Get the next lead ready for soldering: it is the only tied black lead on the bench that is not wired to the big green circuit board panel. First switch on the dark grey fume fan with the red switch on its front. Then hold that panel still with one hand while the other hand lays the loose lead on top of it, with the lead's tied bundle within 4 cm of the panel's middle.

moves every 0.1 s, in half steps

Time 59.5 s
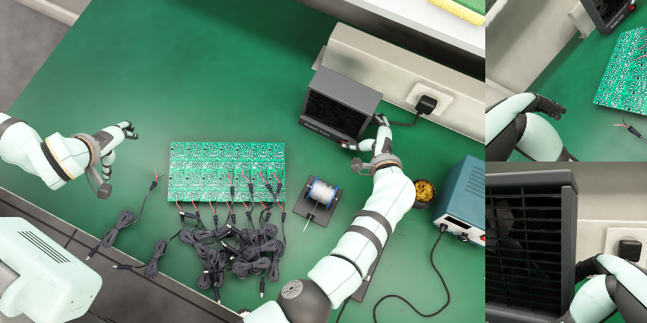C569 R565746363450566556561481577073t513496605i518582606m504580606e526711265 L441726340500600500454500411081t513510603i518411604m503410605e359685344

hold
hold
hold
hold
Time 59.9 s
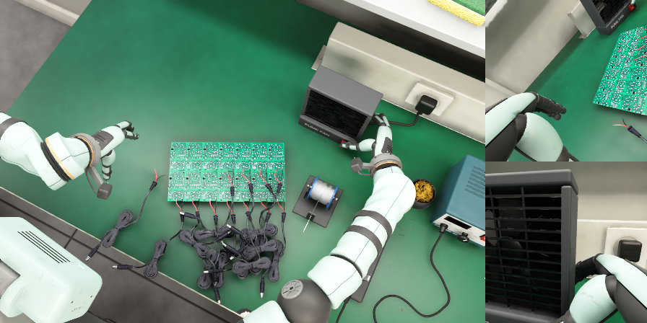C569 R565746363450566556561481577073t513496605i518582606m504580606e526711265 L441726340500600500454500411081t513510603i518411604m503410605e359685344

hold
hold
hold
hold
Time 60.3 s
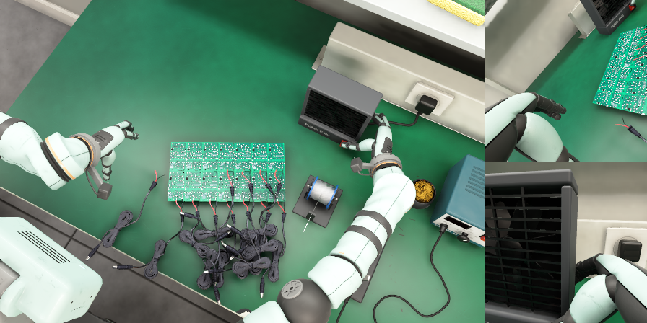C569 R565746363450566556561481577073t513496605i518582606m504580606e526711265 L441726340500600500454500411081t513510603i518411604m503410605e359685344

hold
hold
hold
hold
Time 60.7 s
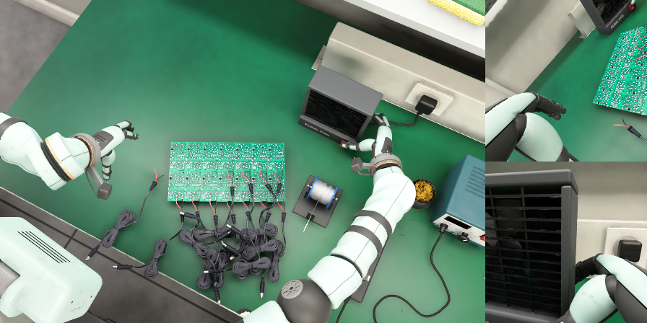C569 R565746363450566556561481577073t513496605i518582606m504580606e526711265 L441726340500600500454500411081t513510603i518411604m503410605e359685344

hold
Rt494537497i501488502m500483499
hold
hold
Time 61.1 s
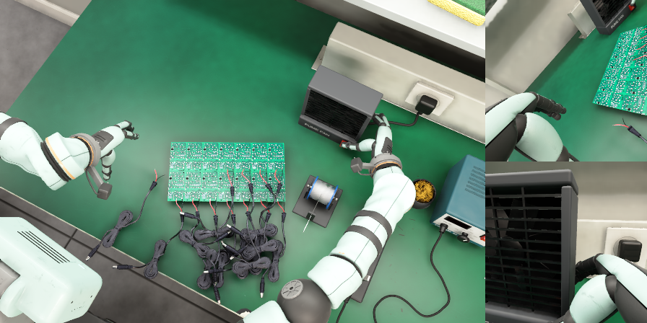C569 R565746363450566556561481577073t513496605i518583606m504580606e526711265 L441726340500600500454500411081t513510603i518411604m503410605e359685344

hold
hold
hold
hold
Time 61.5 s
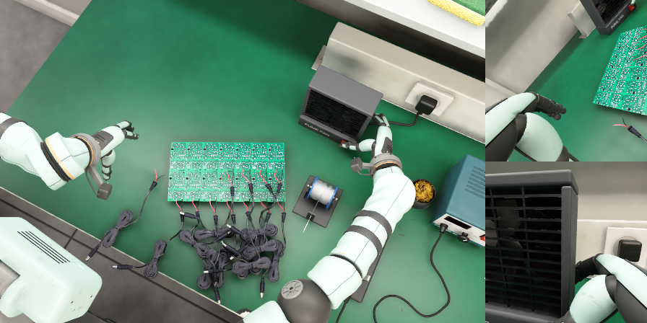C569 R565746363450566556561481577073t513496604i518583606m504580606e526711265 L441726340500600500454500411081t513510603i518411604m503410605e359685344

hold
hold
hold
hold
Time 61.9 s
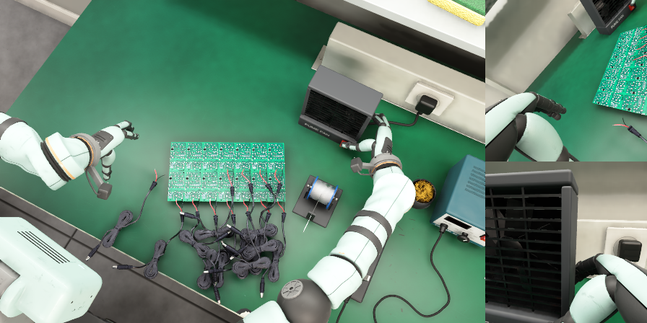C569 R565746363450566556561481577073t513496604i518583606m504580606e526711265 L441726340500600500454500411081t513510603i518411604m503410605e359685344

hold
hold
hold
hold
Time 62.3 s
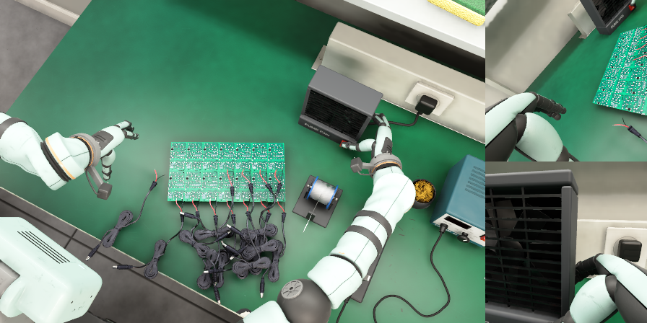C569 R565746363450566556561481577073t513496604i518583606m504580606e526711265 L441726340500600500454500411081t513510603i518411604m503410605e359685344

hold
hold
hold
Ri501489502
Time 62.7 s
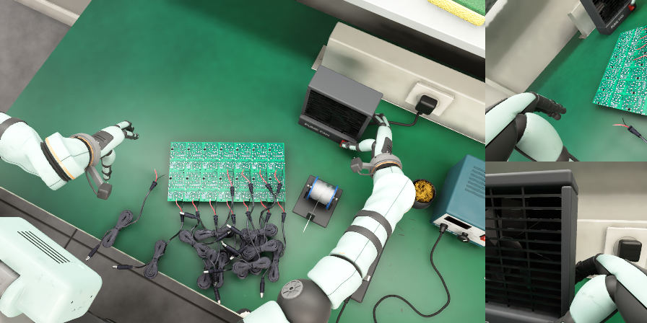C569 R565746363450566556561481577073t513496604i518583606m504580606e526711265 L441726340500600500454500411081t513510603i518411604m503410605e359685344

hold
hold
hold
hold
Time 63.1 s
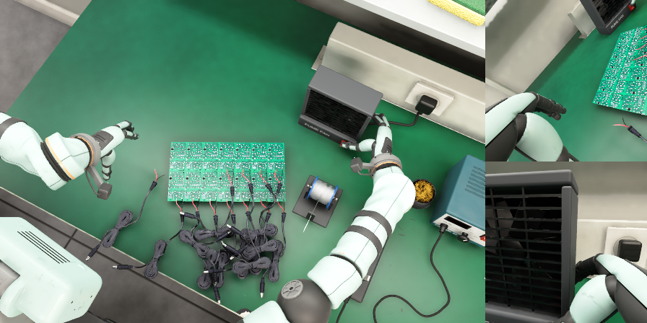C569 R565746363450566556561481577073t513496604i518583606m504580606e526711265 L441726340500600500454500411081t513510603i518411604m503410605e359685344

hold
hold
hold
hold
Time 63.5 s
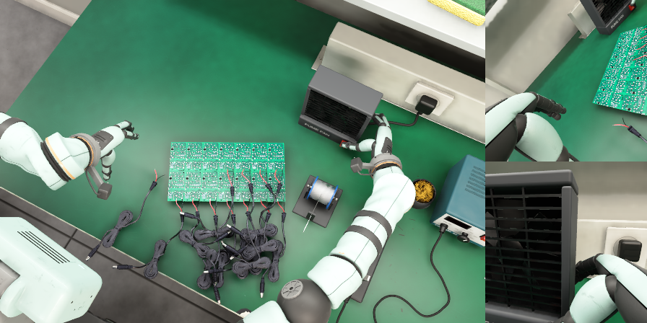C569 R565746363450566556561481577073t513496604i518583606m504580606e526711265 L441726340500600500454500411081t513510603i518411604m503410605e359685344

hold
hold
hold
hold
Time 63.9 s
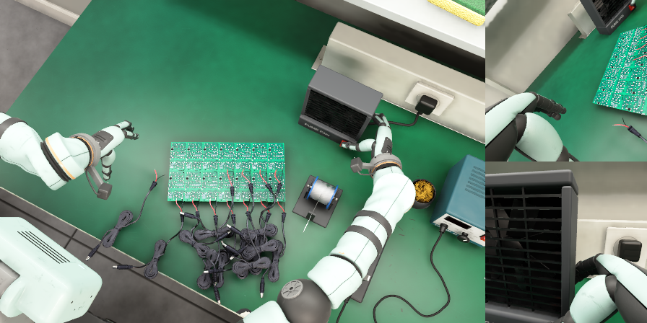C569 R565746363450566556561481577073t513496604i518583606m504580606e526711265 L441726340500600500454500411081t513510603i518411604m503410605e359685344

hold
hold
hold
hold
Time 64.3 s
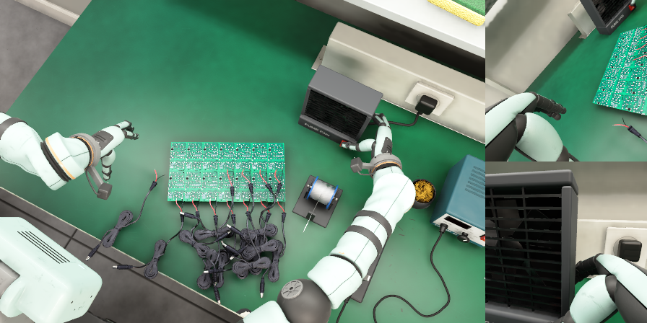C569 R565746363450566556561481577073t513496604i518583606m504580606e526711265 L441726340500600500454500411081t513510603i518411604m503410605e359685344

hold
hold
hold
hold
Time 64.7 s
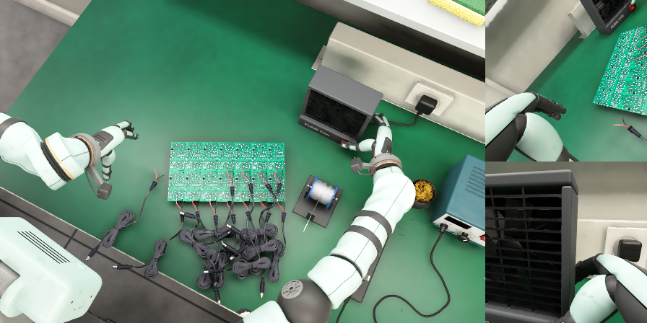C569 R565746363450566556561481577073t513496604i518583606m504580606e526711265 L441726340500600500454500411081t513510603i518411604m503410605e359685344

hold
hold
hold
hold
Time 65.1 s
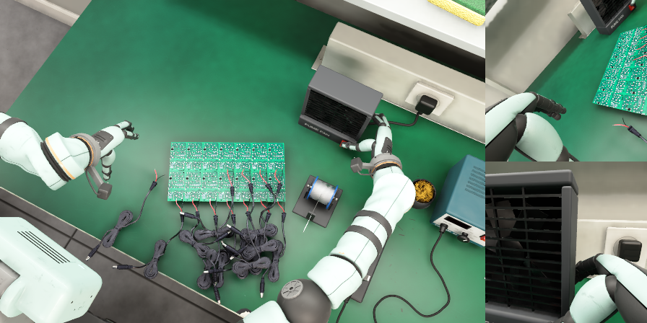C569 R565746363450566556561481577073t513496604i518583606m504580606e526711265 L441726340500600500454500411081t513510603i518411604m503410605e359685344

hold
hold
hold
hold
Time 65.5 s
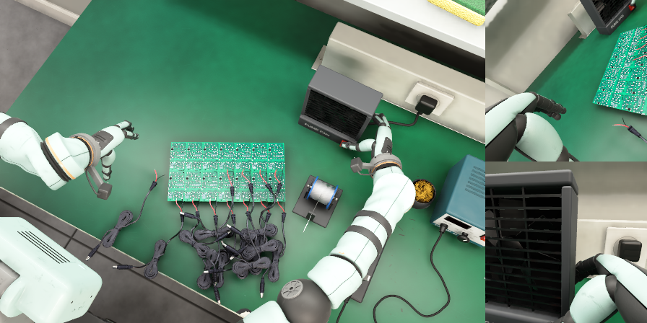C569 R565746363450566556561481577073t513496604i518583606m504580606e526711265 L441726340500600500454500411081t513510603i518411604m503410605e359685344

hold
hold
hold
hold
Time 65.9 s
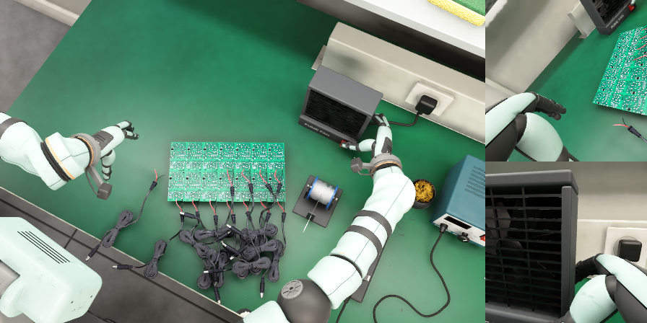C569 R565746363450566556561481577073t513496604i518583606m504580606e526711265 L441726340500600500454500411081t513510603i518411604m503410605e359685344

Rt495538497m500482499
hold
hold
hold
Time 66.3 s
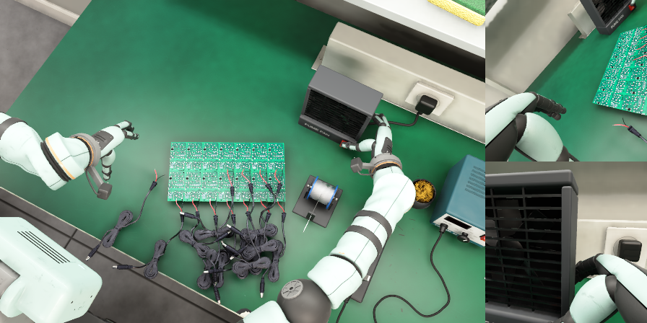C569 R565746363450566556561481577073t513496604i518583606m504580606e526711265 L441726340500600500454500411081t513510603i518411604m503410605e359685344

hold
hold
hold
hold
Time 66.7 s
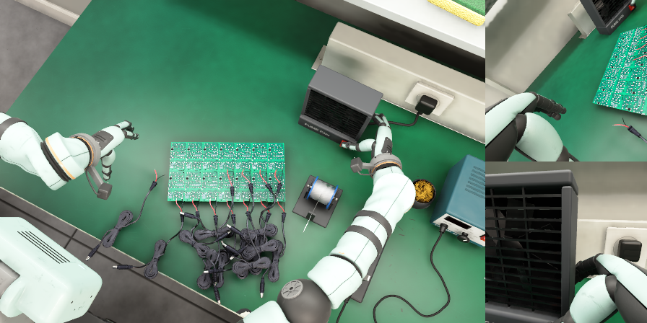C569 R565746363450566556561481577073t513496604i518583606m504580606e526711265 L441726340500600500454500411081t513510603i518411604m503410605e359685344

hold
hold
hold
hold
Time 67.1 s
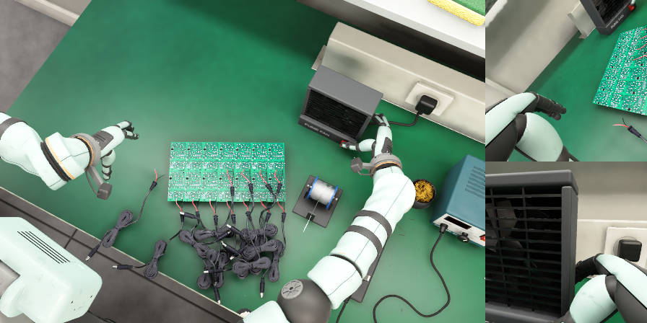C569 R565746363450566556561481577073t513496604i518583606m504580606e526711265 L441726340500600500454500411081t513510603i518411604m503410605e359685344

hold
hold
hold
hold
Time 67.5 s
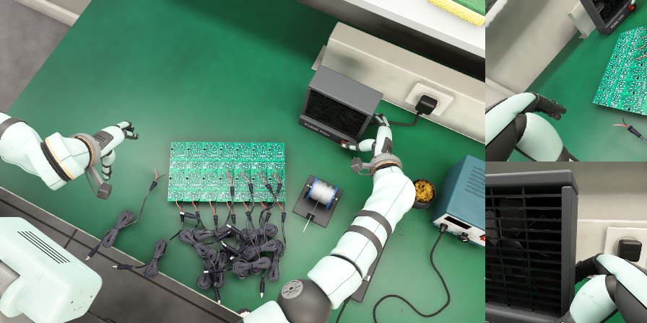C569 R565746363450566556561481577073t513496604i518583606m504580606e526711265 L441726340500600500454500411081t513510603i518411604m503410605e359685344

hold
hold
hold
hold
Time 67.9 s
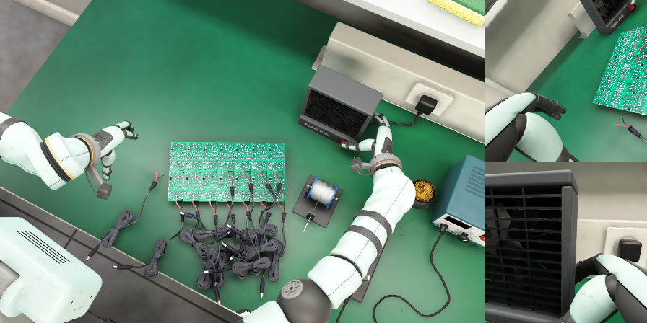C569 R565746363450566556561481577073t513496604i518583606m504580606e526711265 L441726340500600500454500411081t513510603i518411604m503410605e359685344

hold
hold
hold
hold
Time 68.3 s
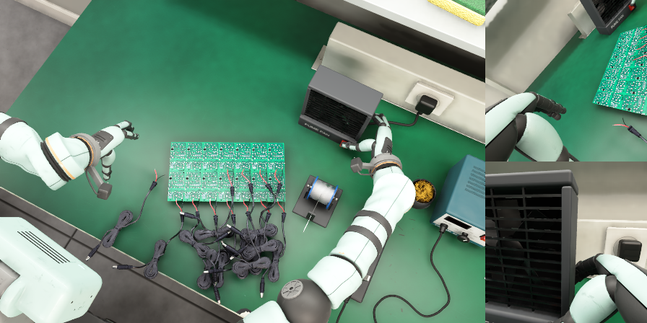C569 R565746363450566556561481577073t513496604i518583606m504580606e526711265 L441726340500600500454500411081t513510603i518411604m503410605e359685344

hold
hold
hold
hold
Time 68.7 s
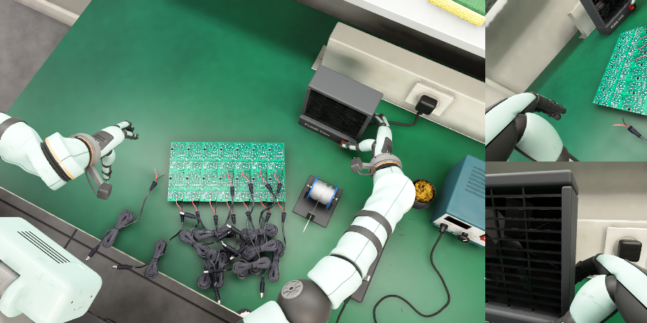C569 R565746363450566556561481577073t513496604i518583606m504580606e526711265 L441726340500600500454500411081t513510603i518411604m503410605e359685344

hold
hold
R494496497500500500500
hold
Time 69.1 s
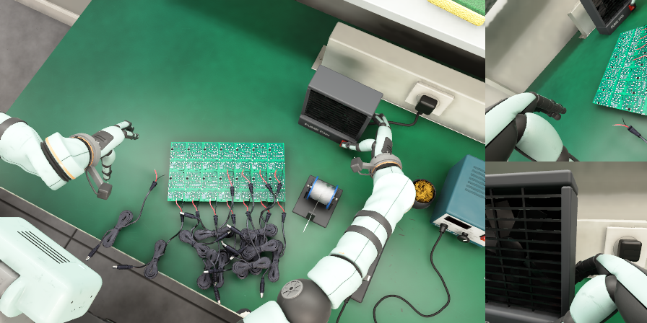C569 R565746363450566556561482577073t512496604i518583606m504580606e526710265 L441726340500600500454500411081t513510603i518411604m503410605e359685344

hold
hold
R494496495500500500500
hold
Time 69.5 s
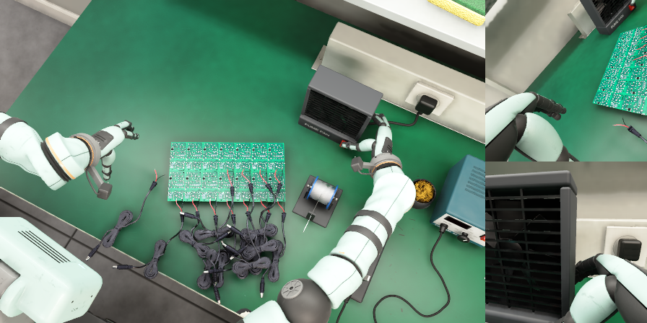C569 R565746363450566556562482577073t512496604i518583606m504580606e526710265 L441726340500600500454500411081t513510603i518411604m503410605e359685344

hold
Rt498537497i500488502m500481498
Rt498528500i500491502m500486499 L498496498500502500500t500498501i500502501m500503500
Rt499509501i500497501m500495500 L497496492500508500500t500492501i500508501m500508500
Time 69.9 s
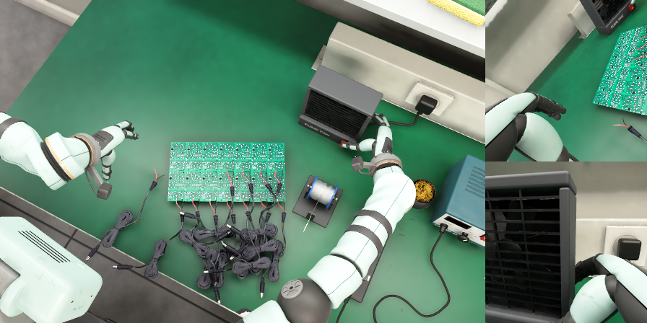C569 R565746363449566556562483577073t511497604i517583606m504580606e526710265 L441725340500600500454500411081t513510603i518411604m503411605e359685344

Rt500499500i500501500m500501500 L496496483500518498500t500489501i500511501m500512500
R494496497t500499500m500501500 L494496479498524498500t500487500i500512500m500512500
Rt499499500i501500500m500502500 L492496477498528496500t500496500i500501500m500501500
R494496497502498496500t499499500i501500500m500503500 L492496477498530496500t500483500i500510500m500505500
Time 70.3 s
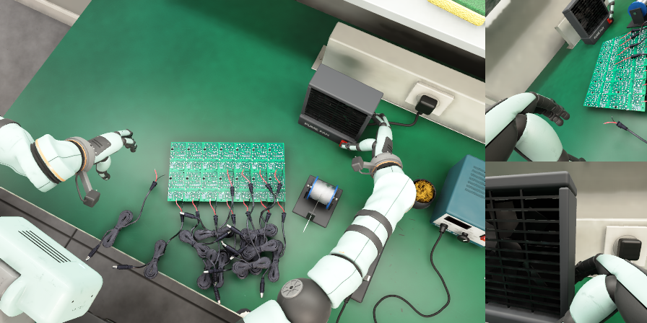C569 R565746363449566556562483577078t512493604i517586605m504582606e525710265 L440725336501600499442500419062t513498605i518424605m504423605e355688345

R496496496503498494500t499496499i501504498m500507500 L494496479496532498500t500497500i500503500
R503486490t500489495i501511494m500512496 L496496480496532498500t500486499i500508500m500505500
R510472481t501491496i500511494 L494496479496530498500t500505500i500499500m500502500
R513454465500500498500t501494497i500505497 L494496479496530498500t500505500
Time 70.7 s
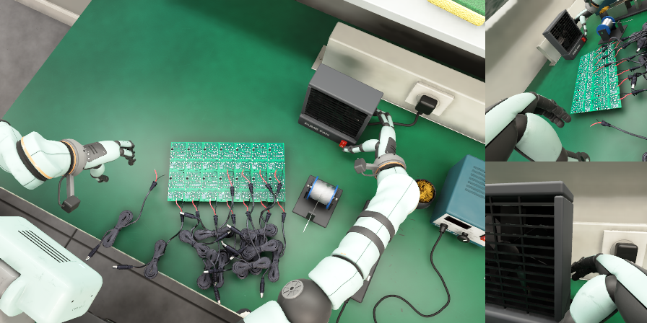C569 R567744362451567556560480577081t512485601i518595601m504593604e526710264 L439725331503600497422500437047t513487605i518430606m504427605e351693347

R511440451 L494496479496530498500
R498434438500496498500i500498501m500501499 L494496479496530498500
R483436430496492498500i500499501 L496496480496532498500
R474442435491484493500 L496498482496532498500
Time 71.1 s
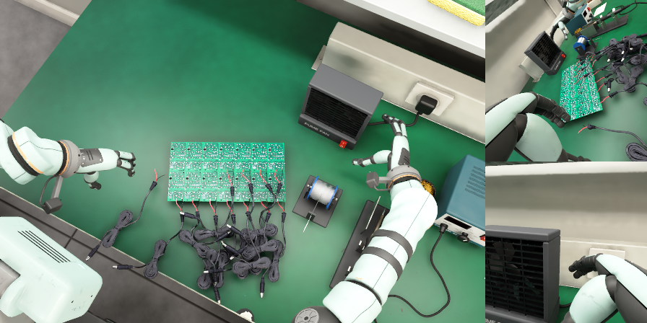C569 R567731349450568554558480579081t512483600i518595600m504595602e529697251 L439725327503600493410500457054t513494605i518428606m504427605e349697348

R469450445487474489500 L494498483496530498500
R460460454485470489500 L496498483496530500500
R453466463485470487500 L496498482496530500500
R446474475485468485500 L496498480496530500500
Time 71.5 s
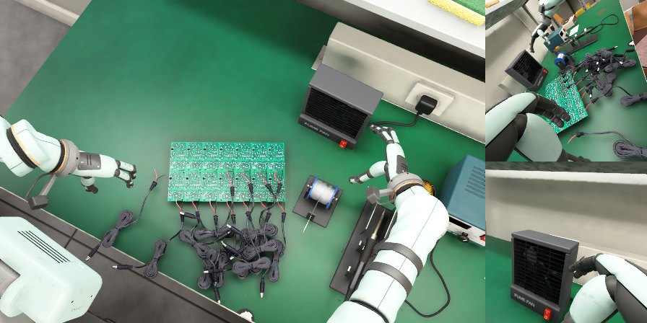C569 R560723339448577537540483590081t513483600i518595601m504595602e528688244 L438725323502599490402500479054t513494605i518428606m504427605e348701349

R441480486487468485500 L494500481496530500500
R438488498489470485500 L496500482496532500500
R439496508489470485500 L496500482496532500500
R442502515490470483500 L496500482496530500500
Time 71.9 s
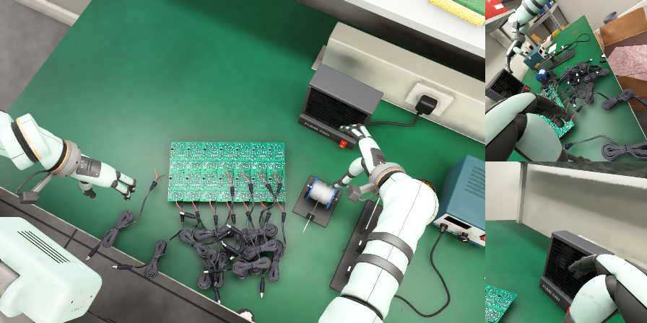C569 R547721338451585518516488598081t513483600i518595601m504595602e526684246 L437725319500599487400500503055t513494605i518428606m504427605e349705350

R444506521492470483500 L496502482496530500500
R444508523494470483500 L496502480496530500500
R446510523496470483500 L496504480496530502500
R448514521496470483500 L496504480496530502500
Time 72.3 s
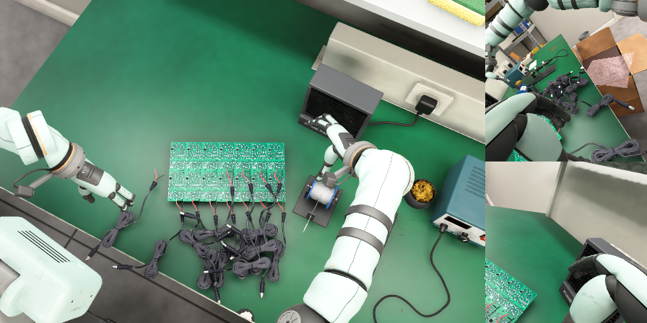C569 R536724342460592503492493599081t513483600i518595601m504595602e522683253 L437726315496599485404500526055t513494605i518428606m504427605e352709351

R448518523498470482500 L496506480498530502500
R448524523500470482500 L496510482498530502500
R450528521500470482500 L496512483496528502500
R454536518500472482500 L497514486498522500500
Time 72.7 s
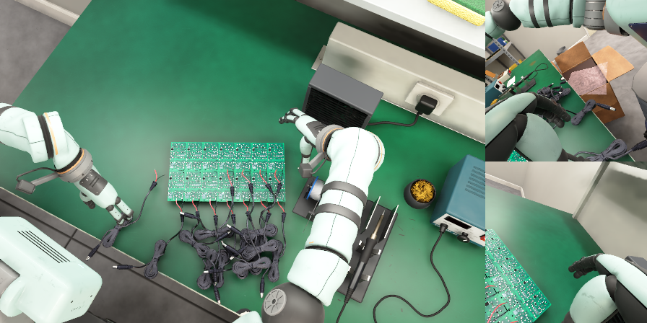C569 R527729347472596495471497596081t513483600i518595601m504595602e518684261 L436729311492598484411500545055t513494605i518428606m504427605e356713352

R460542514502474484500 L497512488498514500500
R471546509501480488500 L497508492
R479542506501488494500 L498500496500502500500
R490522501500494498500
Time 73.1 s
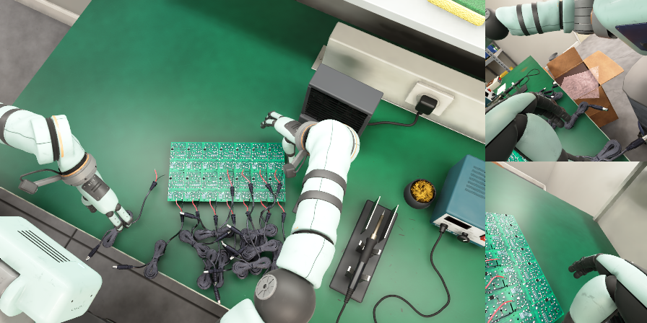C569 R519740350484598491454500589081t512483600i518595601m504595602e516686266 L436731309490598483415501553055t513494605i518428606m504427605e358715353

R496506498
hold
hold
hold
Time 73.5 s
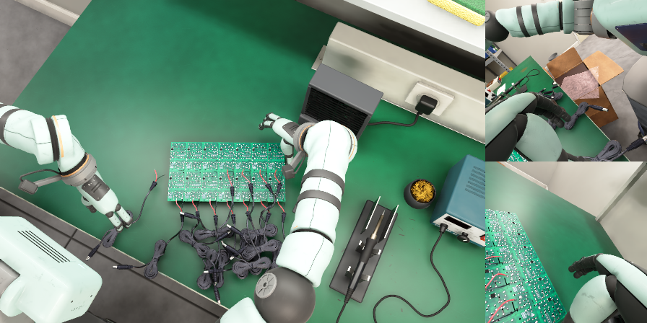C569 R519741350484598491453500588081t512483600i518595601m504595602e516686266 L436731309490598483415501553055t513494605i518428606m504427605e358715353

hold
hold
R500496498 L498496498
hold
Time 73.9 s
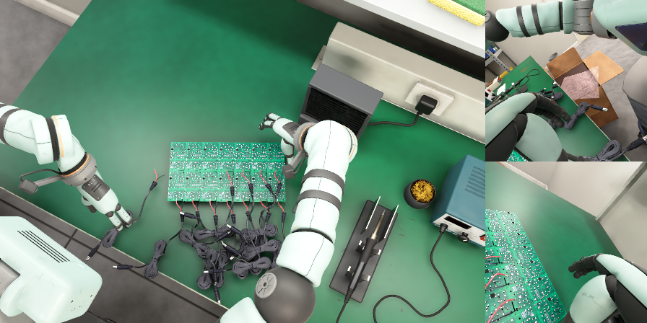C569 R519741350484598491453500588081t512483600i518595601m504595602e516686266 L436731309490598483415501553055t513494605i518428606m504427605e358715353

hold
hold
hold
hold
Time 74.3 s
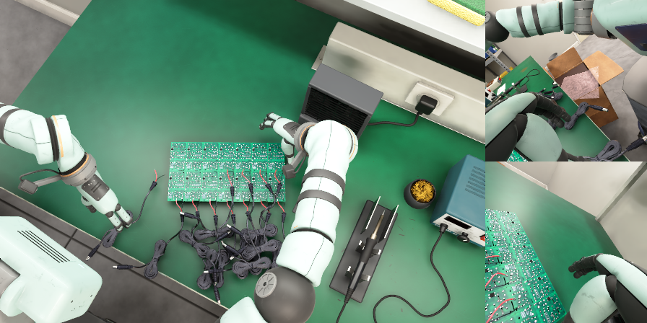C569 R520741350484598491453500588081t512483600i518595601m504595602e516686266 L436731309490598483415501553055t513494605i518428606m504427605e358715353

hold
hold
hold
hold
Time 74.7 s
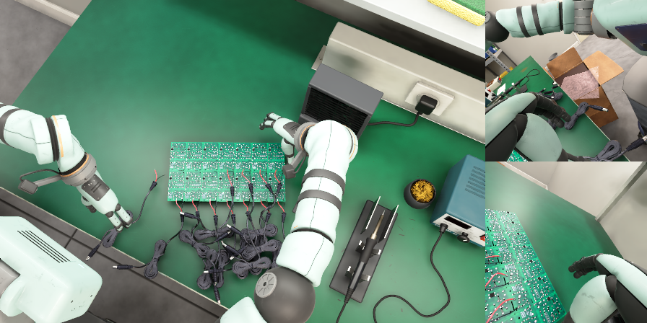C569 R520741351484598491453500588081t512483600i518595601m504595602e516686266 L436731309490598483415501553055t513494605i518428606m504427605e358715353

hold
hold
hold
hold
